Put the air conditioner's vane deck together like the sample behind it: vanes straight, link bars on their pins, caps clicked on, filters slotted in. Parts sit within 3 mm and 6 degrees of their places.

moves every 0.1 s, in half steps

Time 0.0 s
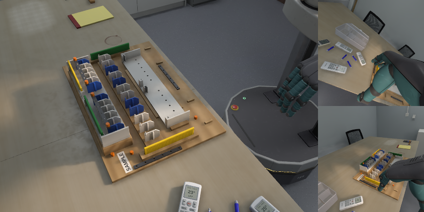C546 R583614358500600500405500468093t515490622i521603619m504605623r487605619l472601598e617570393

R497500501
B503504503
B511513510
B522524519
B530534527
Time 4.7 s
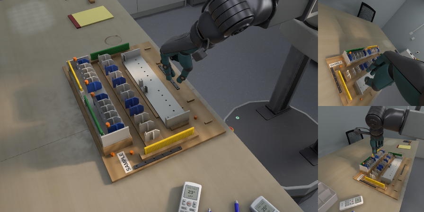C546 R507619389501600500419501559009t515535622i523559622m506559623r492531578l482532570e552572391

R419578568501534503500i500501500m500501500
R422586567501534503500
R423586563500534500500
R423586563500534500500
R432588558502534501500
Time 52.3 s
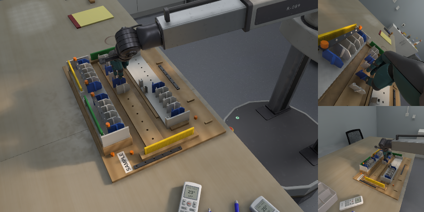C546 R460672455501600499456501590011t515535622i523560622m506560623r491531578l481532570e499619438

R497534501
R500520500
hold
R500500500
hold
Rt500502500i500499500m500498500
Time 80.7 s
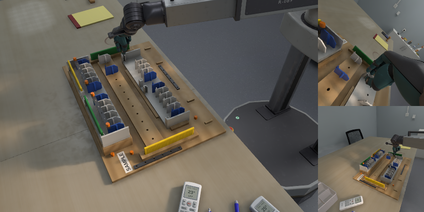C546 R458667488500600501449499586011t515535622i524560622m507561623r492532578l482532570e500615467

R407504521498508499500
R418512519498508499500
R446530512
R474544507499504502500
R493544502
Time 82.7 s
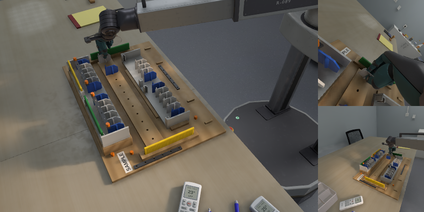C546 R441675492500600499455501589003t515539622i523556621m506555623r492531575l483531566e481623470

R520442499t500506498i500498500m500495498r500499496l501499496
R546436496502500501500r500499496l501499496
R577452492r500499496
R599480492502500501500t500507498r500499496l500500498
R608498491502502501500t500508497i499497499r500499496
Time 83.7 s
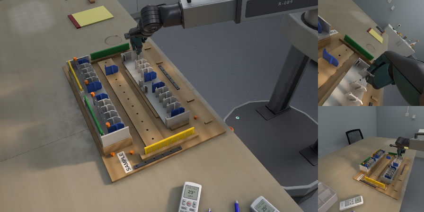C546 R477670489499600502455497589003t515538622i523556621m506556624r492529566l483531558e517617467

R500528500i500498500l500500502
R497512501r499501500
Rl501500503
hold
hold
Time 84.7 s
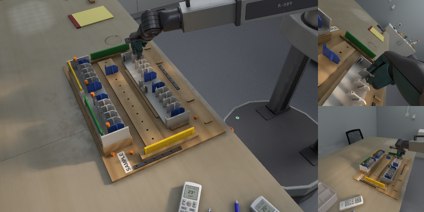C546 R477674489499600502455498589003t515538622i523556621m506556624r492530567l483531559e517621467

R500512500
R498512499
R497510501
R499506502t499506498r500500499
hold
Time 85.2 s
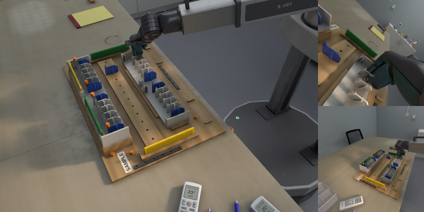C546 R477677489499600502455498589003t515538622i523556621m506556624r492530567l483531559e517623467

hold
Rm500496498
Rt500503499i500499500m500498499r500500499l500500501
Rt500499500i500501500m499500500r500500499l500500499
Rm500501500r500500499l501500500
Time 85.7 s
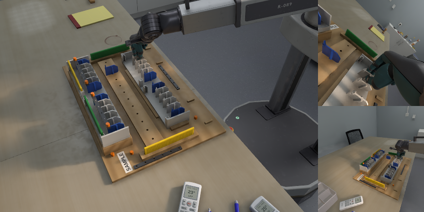C546 R477677489499600502455498589005t515537622i523557622m506556624r492529567l483531559e517623467

R498502499t500499500i500501500r499500500l501500500
Rt500499500i500501501m500501500r500500501
Rt500498500i500502501m500502500r500501500
Rt500498500i500503501m500503500r500500499
Rt500499500m500503500r500500503l500500502
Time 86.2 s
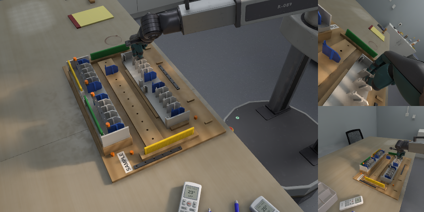C546 R477677489499600502455498589010t514535622i523559622m506559624r492530568l483531559e517624467

Rm500502499r500500505l499501505
Rr499501507l499501506
Rt501500500r499501506l499501507
Rr500501504l500501506
Rr500501503l500500505
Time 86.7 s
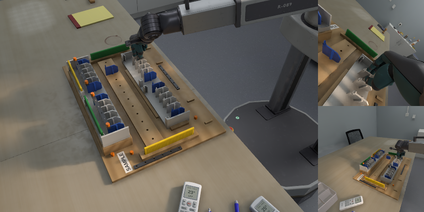C546 R477677489499600502455498589011t515535622i523560622m506561623r492531577l482532569e517624467

Rl500500503
hold
R500486500
R498466499498498499500
R479460488
R453468472498500499500
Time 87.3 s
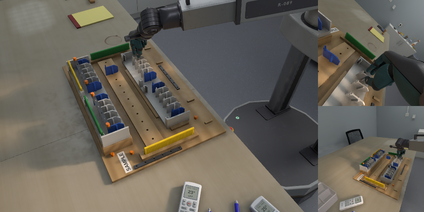C546 R475671489499600501454499589011t515535622i523560622m506561623r491531578l482532570e516619467

R430480457
R420492451498502499500
R418500451
R422502452
R440514465498500499500
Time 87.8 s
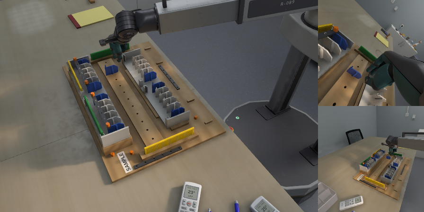C546 R455669477500600500455500590011t515535622i523560622m506561623r491531578l482532570e496617456

R461530477
R483538489
R493534495
R500522500
R500510500
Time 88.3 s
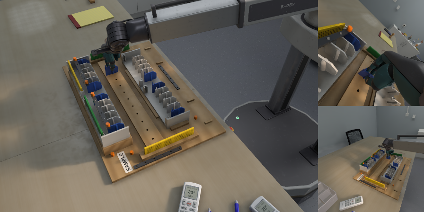C546 R450677473501600500455501590011t515535622i523560622m506561623r491531578l482532570e490623454

hold
hold
Rt500501500
Rt500505500i500496499m500496500
Rt500505500m500495500
Rt500505500m500495500
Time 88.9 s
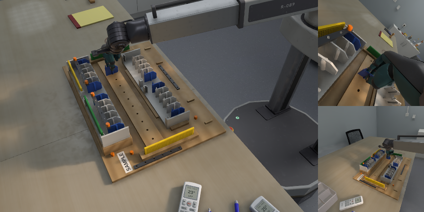C546 R450677474500600499455501590005t515538622i523557622m506558623r491531578l482532570e490624454

Rt500500499i501500500m500499500
Rt500500499i500502500
R500500500i500504501m500500499
Rt500506499m500497499r500500499l501500500
Rt500507498m500496498r500499496l501500497
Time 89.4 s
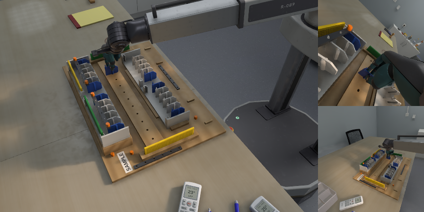C546 R450677474500600499455501590005t516539622i524561623m506557623r491531578l482532570e490624454

R500484500t500505499m500496499l501499496
R500464500r500499496
R510450512r500499496l501500497
R528448527r500499496
R549462548502500501500m500496498r500499496
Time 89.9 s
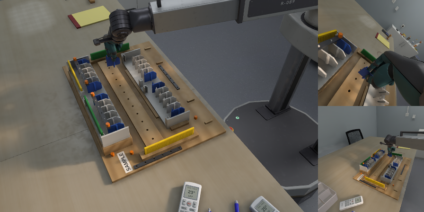C546 R454666477500600500455500589005t516540622i524561623m506557623r492530572l483531564e493616456

R565484562504500501500
R569498568t499505498i499499500m500495498r500500497l501500499
R568502565502500501500t499506498r500500497l501500499
R558512557502502501500t499507498i500498500r500500496l501500498
R542524541t500507497m499494497r500499496l501500498
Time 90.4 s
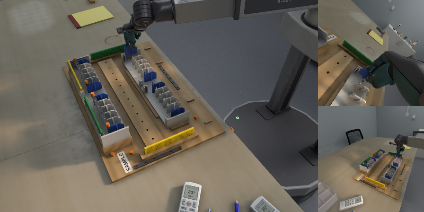C546 R471667494499600501456498590003t516540622i523560622m507557623r492529569l483531561e511615470

R523532523502500501500t500507497m499493497r500499496l501500497
R508532507i499498500r500500496l501500497
R500524500t499507497r500500496
hold
hold
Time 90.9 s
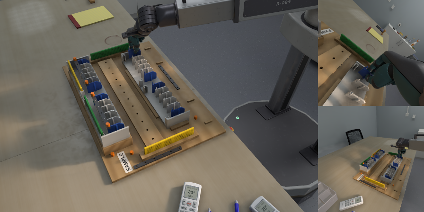C546 R473673496498600502456497590003t516540622i523559622m506557623r492529565l483531558e514620472

hold
R498500499503496499500
R501502498504490500500
R501502498504486500500
R501502498504484500500
R501506498503488499500
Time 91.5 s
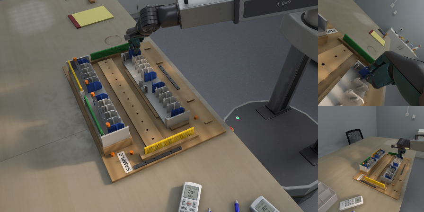C546 R473673496498600505448495585003t516540622i523559622m506557623r492529565l483531558e516621472

R501510498
R500510500
R500510500
R500510500
R498510499
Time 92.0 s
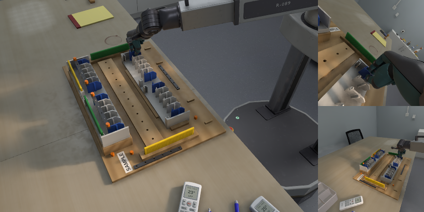C546 R474676496499600505446495584003t516540622i523559622m506557623r492529565l483531558e517623472

R497508501
hold
hold
R500500500500496500500
R500500500500492500500t498507498i500499500r499500498l500500499
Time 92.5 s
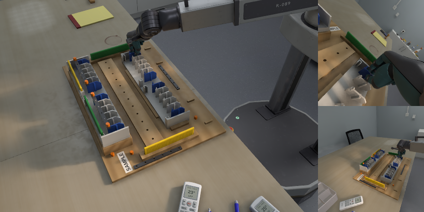C546 R474677496499600505445495583003t516540622i523559622m506556623r492529565l483531558e517624473

hold
hold
R498500499500498500500
hold
hold
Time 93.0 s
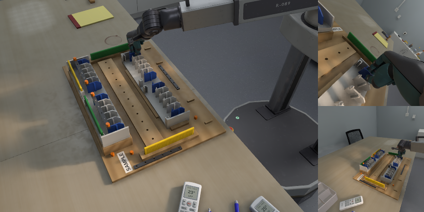C546 R474677496498600505442495581003t515540622i523559622m506557623r492528564l483531556e518624473

Rt499506498m500495498
Rt500502499i500499500m500498499
Rt500499500i500501500m500501500r500500501
Rr500500501
Rt500499500i500502500m500501500r500500499
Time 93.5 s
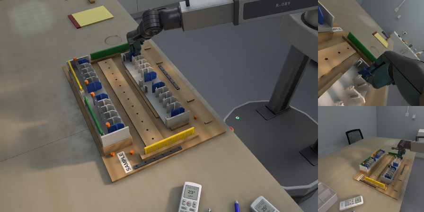C546 R474677496498600505442495581005t516539622i523560622m506558623r492528565l483531556e518624473

Rt500499500m500501500r500500499
Rt500498500i500502501m500502500
Ri500501500
Rt500497500i500499500r500500503l500500502
Rr500501505
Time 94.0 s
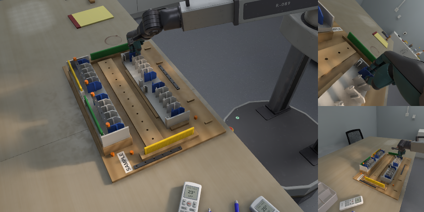C546 R474677496498600505442495581010t515536622i523561623m506560623r492528566l483531557e518624473

Ri500498500l500500502
Rr500501504l500500506
Rl500500505
hold
Rl500500502
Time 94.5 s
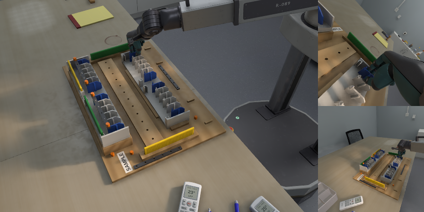C546 R474677496498600505442495581010t515535622i523560622m506560623r492530571l482531563e518624473

Ri501500500r499501503l500500502
R500498500l500501504
R500484500r500501503l500502504
R498468499i500501500r500501503l500501504
R498464499r500501503
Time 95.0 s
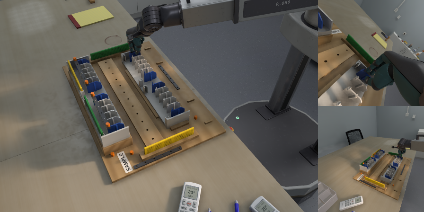C546 R474672496498600505442495581011t515535622i524560622m506560623r492531576l482532568e518621473

R498472499
R500484500l500500502
hold
Rl500500502
R498500499
B500501500
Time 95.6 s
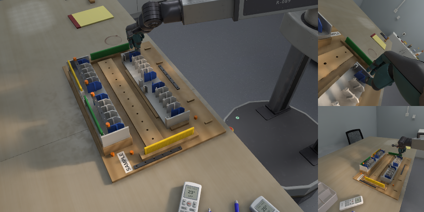C546 R474669496498600505442495581011t515535622i524560622m506560623r491532578l482532570e518618473

Rl500501501 B498507500
B494515500
B492519500
B495514500
hold
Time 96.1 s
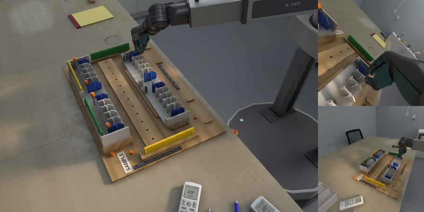C546 R479669490498600505442494581011t515535622i524560622m506560623r491532578l482532571e523618469

hold
hold
hold
hold
hold
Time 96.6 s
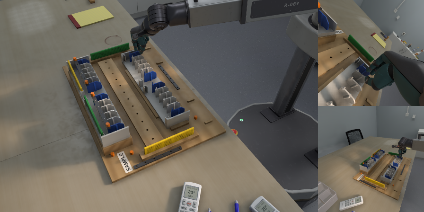C546 R479669491498600505442495581011t515535622i524560622m506560623r491532578l482532571e523618468

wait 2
Rt499494501i500508501m500497498
Rt499480503i498522501m499488489
Rt499466502i497534499m499480477
Rt500464498i494533495m500482471
Rt500474497i494521495m501489475
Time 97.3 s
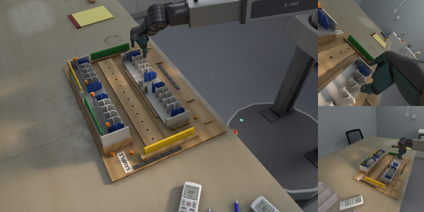C546 R479669491498600505442495581049t514503625i520594622m505540601r491532578l482532571e523618468

Rm501496486
Ri498503499
Rt501499499
R503500499500496500500t500502500i499498501
R514500490500482500500t500506500i499495502
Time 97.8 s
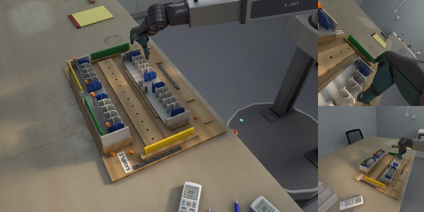C546 R479669491498600505441495581064t515491622i516603619m506536587r491532578l482532571e524618469

R526500482499466497500t500508500i499492502
R532500478499456497500t500510500i500491503
R534500478499452497500t500509499i500491500
R536500477498452499500t500510492i500491494
R539500476498450499500t500511487i500491489
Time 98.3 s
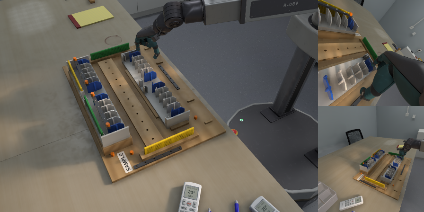C546 R487669485498600504415496553042t515506620i515589620m506536587r491532578l482532571e538617472

R537500475499450497500t501509487i501491485
R537500475497450497500t501509491i501490489
R536500477497450497500t501509494i501490494
R537502475497450497500t501510496i501490498
R535504474497450497500t501510498i501490500
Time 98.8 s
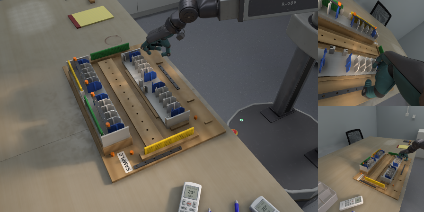C546 R497669479498600502401498510018t517521605i517573605m506536587r491532578l482532571e550616477

R536506477497450497500t501510499i501495500
R534510476497450497500t501502500i501495500
R534516478499452497500t500499500
R528528481499454497500t500499500
R523538483497462497500t500503500
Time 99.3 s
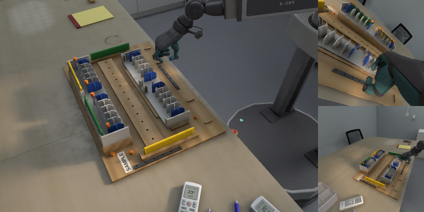C546 R506673473499600501406500467008t517527604i518565605m506536587r491532578l482532571e556619483

R515546488497474497500t500500499i500498499
R508550495499486497500t500503498i500496498m500499497r500499497l501500498
R503548497t500501500i499500500m500500499r500499500l501500500
R501544498t500502500i500499500r500499499l501500500
R500536500t500501501i500502501m500501502r500500501l500500501
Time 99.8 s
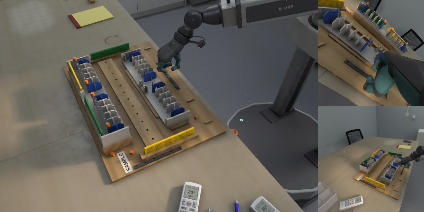C546 R509685471500600500411500455004t517531604i518563604m506536585r491531578l482532570e555628484

R498528499l500500501
R498516499m500500501
hold
hold
hold
R500502500
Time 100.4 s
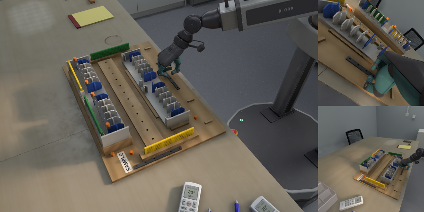C546 R509688471501600500411500455004t517531604i518564605m506536587r491531578l482532570e555631484

R499504502500498500500
R499508502
R500510500
R500510500
R498510499
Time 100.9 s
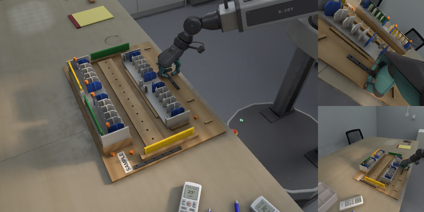C546 R509690472500600500411500454004t517531604i518564605m506536587r491531578l482532570e555633485

R498508499
R498506499
R500500500
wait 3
Ri499500500
hold
Rt500503500i500497500
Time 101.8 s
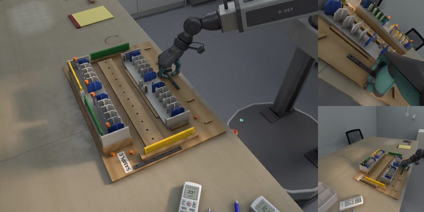C546 R509691472500600500411500454004t517531604i518564605m506536587r491531578l482532570e555633485

Rt500505500i501495499
hold
Ri501495499
Ri500495499
Rt500497500i499500500
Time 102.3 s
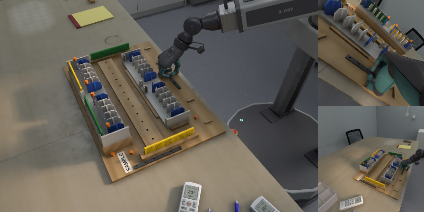C546 R509691472500600500411500455000t517536604i519558604m506536587r491531578l482532570e555633485

R498502499t500500498i500499499m500500499r500500498l501500499
Rt501502498i501497498m500498496r500499496l501499496
R498502499t501504498i501496498r500499496l502499496
Rm500498496r500499496l502499496
R498504499m500498496r500499496l502500496
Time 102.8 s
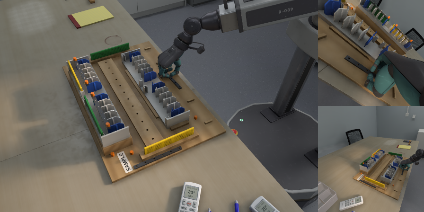C546 R509691472500600500411500455000t518536603i519557603m506534583r492530575l483531566e555633485

Rm500498496r500499496l501499496
R498504499m500499496r500499496l501500497
Rm500499496r500499496l500500497
hold
Rt499502499m500500497r500499496l500500498
hold
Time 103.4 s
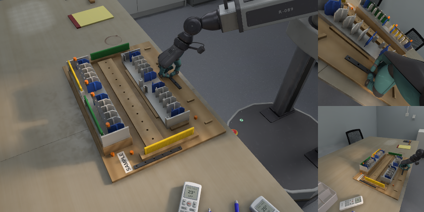C546 R509691472500600500411500454000t518537604i519558603m506532576r492528568l483530559e555633485

R498498499m500500497r500500497
R498494499
R498488499t500503498i501495498
R498480499r500501498
R498472499
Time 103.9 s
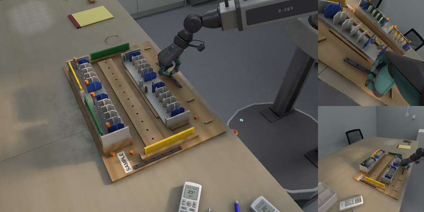C546 R509687472500600500411500454000t518537604i520557604m507532573r492529566l483530559e555631485

R498464499
R498470499r499500498
R498484499t500504497
hold
hold
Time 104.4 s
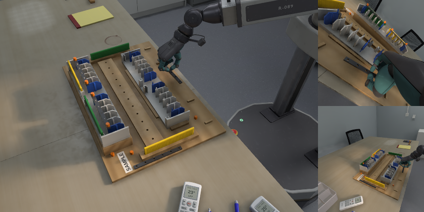C546 R509682472500600500411500454000t518537604i520557604m507532573r492529566l483530558e555626485

hold
hold
R500480500
R496458500
R480440503500502500500
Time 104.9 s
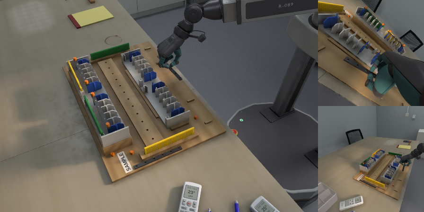C546 R508677472500600500411500455000t518537604i520557604m507532573r492529566l483530558e556623485

R457436506498504499500
R432456511496506499500
R412480514496506499500
R403494515496506500500
R407500515496506500500
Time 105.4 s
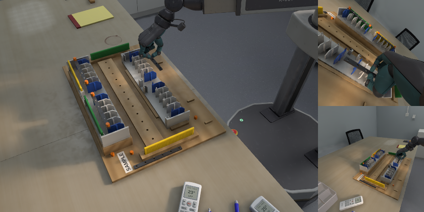C546 R488668475501600497409500459000t518537604i520557604m507532573r492529566l483530558e538616488

R422504514497506501500
R436508511497504501500
R459514506497504501500
R478518502
R491512501
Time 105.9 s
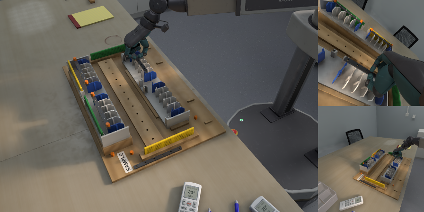C546 R476671477501600495407499462000t518537604i520557604m507532573r492529566l483530558e524619490

hold
hold
hold
R500504500
R500508500
R500510500498500499500
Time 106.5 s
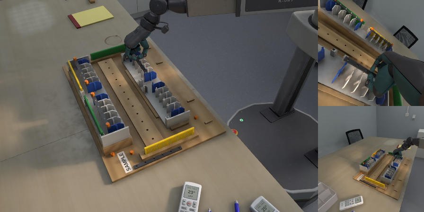C546 R476673478501600495407499462000t518537604i520557604m507532573r492529566l483530558e524620491

R498510499
R498510499
R498510499
R500512500
R500512500
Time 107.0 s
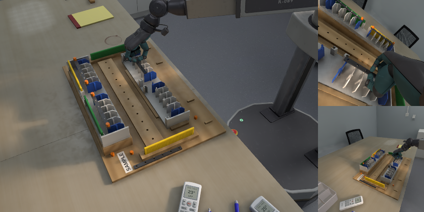C546 R476675478501600494407499462000t518537604i520557604m507532573r492529566l483530558e524622491

R500512500
R498510499
hold
R500500500
hold
